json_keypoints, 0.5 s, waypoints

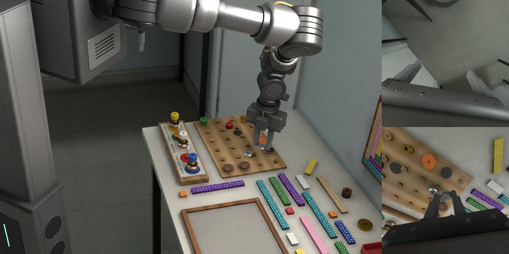R 450 -440 71, 0 1 -100, -1 -100 -1, 29. L 632 172 171, 0 0 -100, 0 100 0, 110. Camera -801 -832 1010, 73 37 -57, 48 -88 3
{"right": {"points": [450.1, -441.4, 190.7, 450.2, -415.6, 70.9, 449.7, -464.4, 70.4]}, "left": {"points": [632.5, 171.8, 290.7, 632.5, 236.9, 170.8, 632.5, 106.9, 170.7]}}

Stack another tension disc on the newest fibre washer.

{"right": {"points": [416.3, -251.9, 215.1, 416.0, -231.6, 96.4, 415.8, -251.5, 94.7]}, "left": {"points": [632.8, 172.3, 290.4, 632.8, 237.3, 170.5, 632.8, 107.3, 170.4]}}
